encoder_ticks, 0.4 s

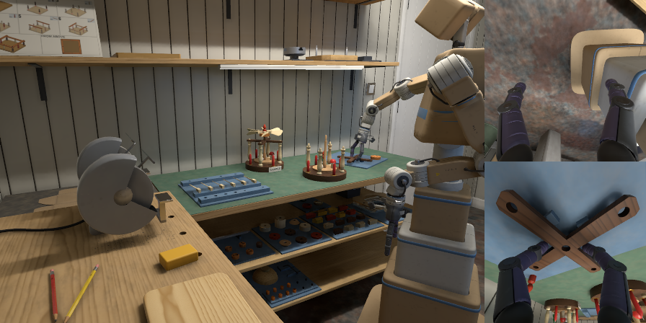R joints 78 48 -120 49 -37 25 -27, 465 -494 813, 22 18 -96, -66 75 -1, 55, tips 0 -36 146, 0 36 147. L joints -34 -8 0 114 31 -78 55, 129 290 705, 0 0 -100, 0 -100 0, 126, tips 0 75 146, 0 -74 147. Torso joints 558. Base. Camera -5 1439 1263, 53 -81 -24, -84 -55 -1
2932,2599,681,2607,1624,2337,1743,55,0,-36,146,0,36,147,1664,1962,2052,3350,2404,1158,2670,126,0,75,146,0,-74,147,558,0,0,2048

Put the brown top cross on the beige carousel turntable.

2920,2588,680,2591,1630,2347,1743,46,0,-32,147,0,31,147,1665,1966,2048,3350,2407,1156,2673,126,0,75,146,0,-74,147,557,0,0,2048
